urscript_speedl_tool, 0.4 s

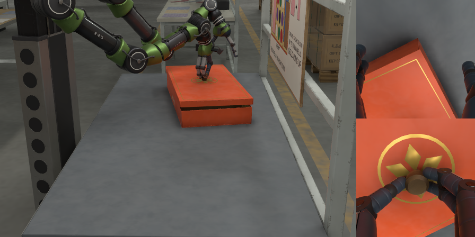R 108 545 2072, -3 100 -2, -48 -3 -87, 22, tips 0 -20 145, 12 18 146, -12 20 147. L 208 519 2383, 0 100 0, 90 0 -43, 126, tips 0 75 145, 12 -74 147, -12 -74 147. Base. Camera 1480, -1 34 94, 100 2 0

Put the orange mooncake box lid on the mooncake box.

speedl(in_tool([0.001, 0.001, 0.010, 0.02, 0.01, -0.03]), a=5) # right
rq_move(240) # right
set_thumb([0.000, 0.000, 0.000]) # right
set_index([0.000, 0.000, 0.000]) # right
set_middle([0.000, 0.000, 0.000]) # right
speedl(in_tool([0.000, 0.000, 0.000, 0.00, 0.00, 0.00]), a=5) # left
rq_move(0) # left
set_thumb([0.000, 0.000, 0.000]) # left
set_index([0.000, 0.000, 0.000]) # left
set_middle([0.000, 0.000, 0.000]) # left
set_base([0.000, 0.000, 0.000])
